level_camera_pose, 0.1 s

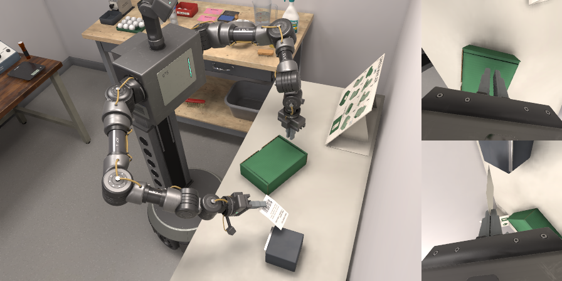R 69 1120 738, 89 39 24, -45 86 24, 0. L 225 1149 1099, 1 100 -2, 64 -2 -77, 9. Base. Camera 1292, -8 72 69, 99 11 0
R517780435589539524455586524000 L556787525501600498564498423009 B500500500

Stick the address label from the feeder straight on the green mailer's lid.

R519780449590538519458587527000 L556787525501600498564498423010
